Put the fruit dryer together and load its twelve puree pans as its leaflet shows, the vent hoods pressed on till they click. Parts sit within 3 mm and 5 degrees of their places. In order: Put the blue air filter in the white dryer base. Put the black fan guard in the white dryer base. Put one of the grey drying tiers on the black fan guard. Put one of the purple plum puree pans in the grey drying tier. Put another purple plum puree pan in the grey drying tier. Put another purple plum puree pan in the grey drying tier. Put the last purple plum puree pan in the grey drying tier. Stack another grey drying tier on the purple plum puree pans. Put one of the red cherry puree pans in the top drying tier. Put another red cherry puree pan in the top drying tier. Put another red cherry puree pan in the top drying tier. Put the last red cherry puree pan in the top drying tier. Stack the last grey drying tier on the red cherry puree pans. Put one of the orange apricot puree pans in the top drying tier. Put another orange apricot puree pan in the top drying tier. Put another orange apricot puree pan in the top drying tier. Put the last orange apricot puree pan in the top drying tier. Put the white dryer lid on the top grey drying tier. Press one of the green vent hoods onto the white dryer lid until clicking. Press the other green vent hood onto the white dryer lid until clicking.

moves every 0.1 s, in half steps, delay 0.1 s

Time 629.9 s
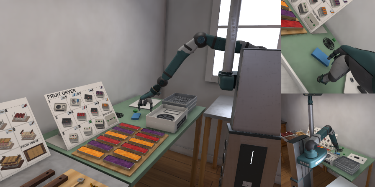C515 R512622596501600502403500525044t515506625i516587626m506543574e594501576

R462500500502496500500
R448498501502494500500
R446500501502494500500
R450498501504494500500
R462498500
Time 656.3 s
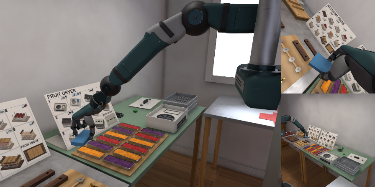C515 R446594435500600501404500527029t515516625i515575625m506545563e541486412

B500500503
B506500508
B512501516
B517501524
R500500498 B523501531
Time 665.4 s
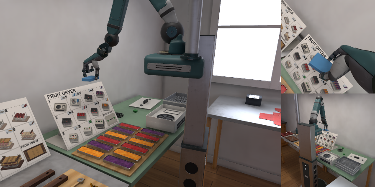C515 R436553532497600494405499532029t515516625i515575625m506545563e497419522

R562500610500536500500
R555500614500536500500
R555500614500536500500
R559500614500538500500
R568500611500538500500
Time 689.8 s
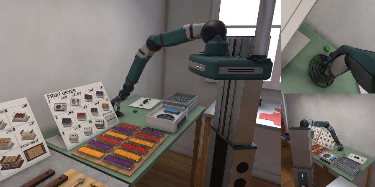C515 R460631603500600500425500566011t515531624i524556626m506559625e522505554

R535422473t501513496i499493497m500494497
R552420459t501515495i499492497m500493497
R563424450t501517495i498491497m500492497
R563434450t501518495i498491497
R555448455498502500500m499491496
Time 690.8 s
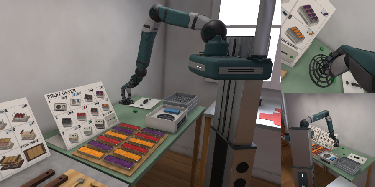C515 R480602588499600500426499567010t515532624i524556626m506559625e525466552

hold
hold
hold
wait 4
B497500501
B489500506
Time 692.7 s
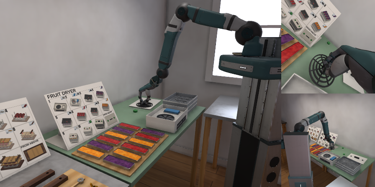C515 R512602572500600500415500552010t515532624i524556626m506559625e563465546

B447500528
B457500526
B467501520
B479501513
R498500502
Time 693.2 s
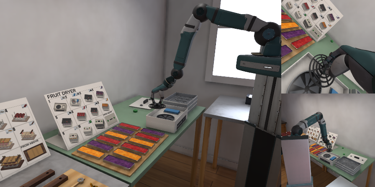C515 R531602567500600500410500544010t515532624i524556626m506559625e584465546

hold
hold
hold
R504498500500500500500
hold
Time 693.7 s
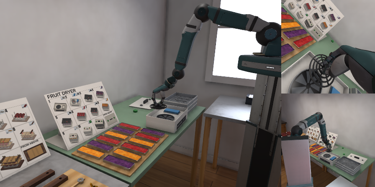C515 R532602567500600500410500543010t515532624i524556626m506559625e585465546

hold
hold
hold
R502500500 B500500500
R508502497
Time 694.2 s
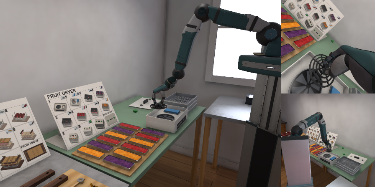C515 R532602566500600500410500543010t515532624i524556626m506559625e585465546

R517506494t502517494i497490496
R529512489500502502500
R540516486
R544518486500502502500
R540516486500502502500
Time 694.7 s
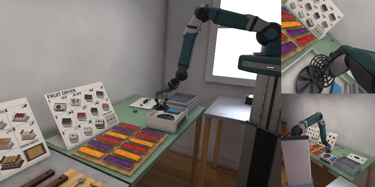C515 R538604564499600500410499544010t515532624i523556626m506559625e585466546

R529514489500502502500
R519508494500502502500
R510504497
hold
hold
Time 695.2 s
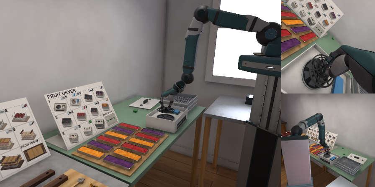C515 R544607562497600500411498545010t515532624i523556626m506559625e585467547

hold
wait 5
R500508500
R498518500
R498530500498502500500
R500538500
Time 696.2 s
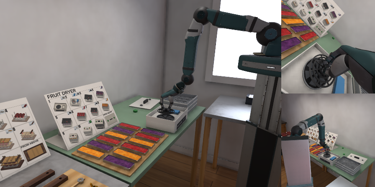C515 R544609562497600500411498545010t515532624i523556626m506559625e584469547

R500538500
R500534500
R500528498
R500522500
R500516500
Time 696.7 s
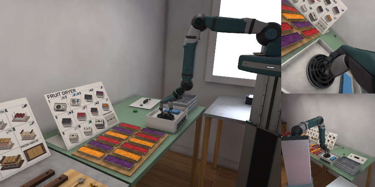C515 R544618562497600499411498546010t515532624i523556626m506559625e583478548

R502512500
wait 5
Rt501509498i499495498m500495498
Rt500499500i500499500m500499500
Rt500498500i500502500m500502500
Rt500496500i500504500m500504500
Rt500490500i500514500m500511500
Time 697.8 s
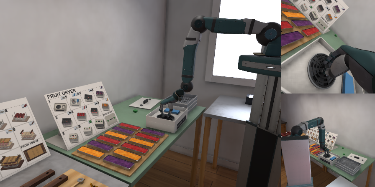C515 R544620562497600499411498546013t515530624i524557626m506560626e582480548

Rt500483499i500517499m500517499
Rt500482500i500516500m500512500
Rt500486499i500508500
Rt500495500i500502500m501501500
Rt500501500
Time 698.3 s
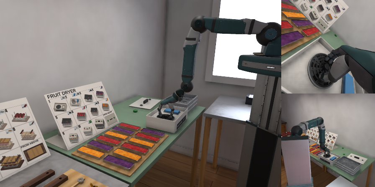C515 R544620562497600499411498546047t515513624i524575625m506576625e582480548

R498496500t500507501
R498486500t500507501
R500472500t500506500
R502458500t500503500
R502444500t500501500
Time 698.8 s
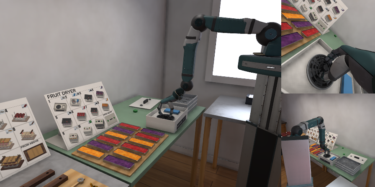C515 R544617562497600499411498546044t515517624i524576625m507576625e583478548

R500434500
R500436500500500500500
R500444500
R500458500
R498472500
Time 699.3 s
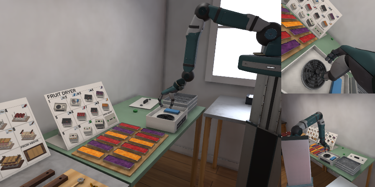C515 R544602562497600499411498546043t515518624i524576625m507576625e586463546

R500484500
R500492500
hold
hold
hold
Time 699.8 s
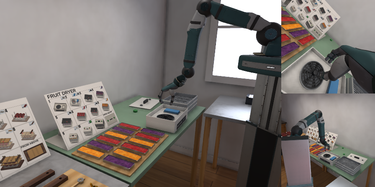C515 R544598562497600499411498546043t515518624i524576625m507576625e588459546

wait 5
B502500498
B508500491
B517500480
B527499467
B536499456
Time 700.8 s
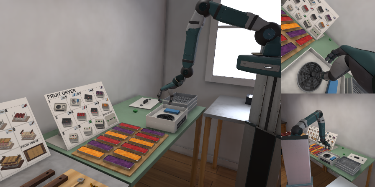C515 R542598565497600499413498549043t515518624i524576625m507576625e585459546

R498502502 B544498448
B551497440
B558496431
B563496426
R498502502 B567495422
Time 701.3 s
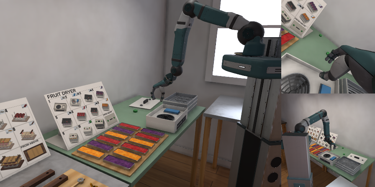C515 R532598582497600500423498564043t515518624i524576625m507576625e571459556

B571495418
B573494416
R500500502 B573494416
B572494416
B569495421
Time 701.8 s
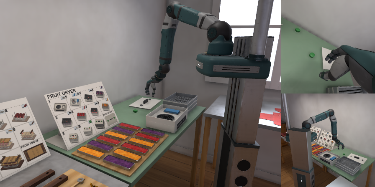C515 R521598614497600501448498585043t515518624i524576625m507576625e552459576

B566495424
B562495428
B557496435
R500500500 B549497445
B542497453
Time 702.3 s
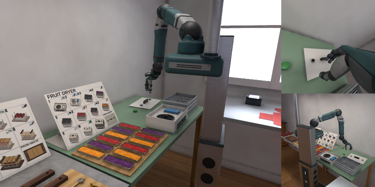C515 R520598642498600501471498596043t515518624i524576625m507576625e540459598

B534498461
B525499473
R500500498 B515499484
R498498496
R500498496
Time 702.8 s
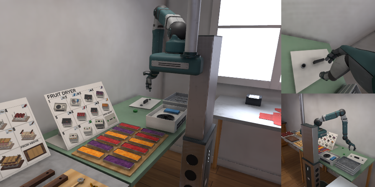C515 R521598654498600502482498598043t515518624i524576625m507576625e535459609

hold
hold
hold
hold
hold
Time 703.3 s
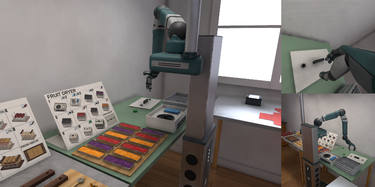C515 R522598653498600502482498598043t515518624i524576625m507576625e535459609

R508500501498496496500t500505500i500495500m500496500 B500500500
R514502505495494491500
R525502510489488485500t500505500i500495500m500496500
R539504512484482478500t500504500i500495500m500496500
R553506513478474474500t500504500m500496500
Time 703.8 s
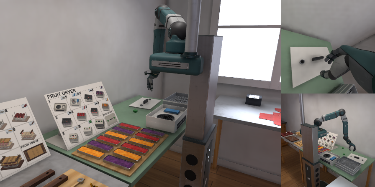C515 R526598654505600497475504597033t515523624i524570625m507572625e537459609

R565510514473468471500t500503499i500499500m500499500
R571510515469462471500t500509498i500496499m500496499
R575510513466458473500t500503500i500498500m500499500
R577508511466458477500t500507498i500496499m500496499
R578510507465458483500t500496501i500502501m500500501
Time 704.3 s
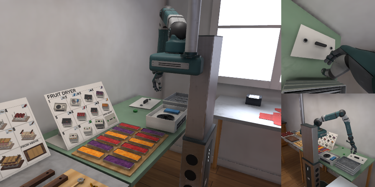C515 R541600657531593481454532583021t515530623i524566625m507567624e545460611

R574510503467460487500
R566510500471462491500
R556506499476468496500i500501500
R544506498480476498500
R532504499486482499500
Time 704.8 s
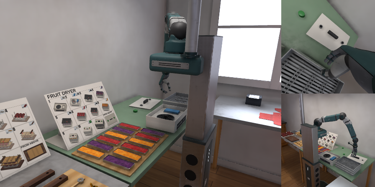C515 R561602658550582471434557549026t515526624i524567626m507567625e554468614

R520504500490488499500
R510500501
hold
R500500498500500500500
hold
hold
